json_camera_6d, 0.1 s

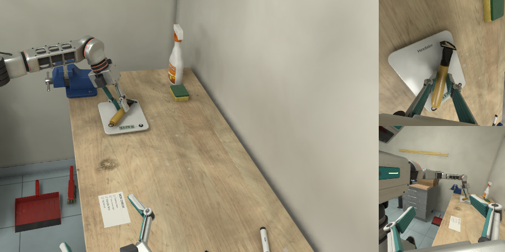R -182 192 739, -57 -47 68, 79 -54 29, 144. L -270 -73 1466, 34 80 50, 90 -12 -42, 26. Camera 1753, 9 -81 -58
{"right": {"position": [-0.182, 0.192, 0.739], "rotation": [-0.233, -0.695, -0.680, 0.789, -0.544, 0.286], "gripper": 0.144}, "left": {"position": [-0.270, -0.073, 1.466], "rotation": [0.272, -0.591, 0.760, 0.902, -0.119, -0.415], "gripper": 0.026}}

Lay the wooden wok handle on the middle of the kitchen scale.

{"right": {"position": [-0.182, 0.192, 0.739], "rotation": [-0.233, -0.695, -0.680, 0.789, -0.544, 0.286], "gripper": 0.144}, "left": {"position": [-0.270, -0.073, 1.465], "rotation": [0.272, -0.591, 0.760, 0.902, -0.119, -0.416], "gripper": 0.042}}
